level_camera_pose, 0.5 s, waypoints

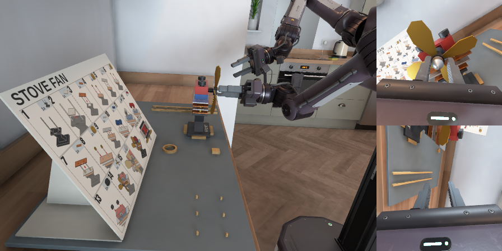R 197 177 965, -89 40 -22, -35 -91 -22, 34. L 123 217 788, -100 0 6, 5 59 81, 31. Base. Camera 381, 2 40 91, 100 -5 0
R549544491411540478465409478034 L531554447400500506505559581031 B500500500

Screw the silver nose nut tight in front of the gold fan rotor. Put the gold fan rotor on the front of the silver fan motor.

L531554447400500506505453588031 B501500500
